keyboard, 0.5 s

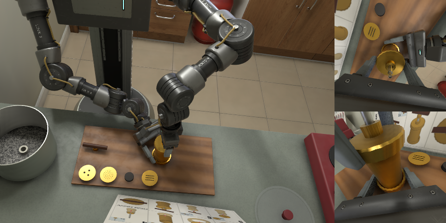R 99 954 444, 57 43 -70, -78 0 -63, 73. L 100 857 442, 0 100 0, -19 0 98, 76. Base. Camera 980, 11 82 56, 99 -13 0

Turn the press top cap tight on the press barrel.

R> x10 L> r1 e16 x12
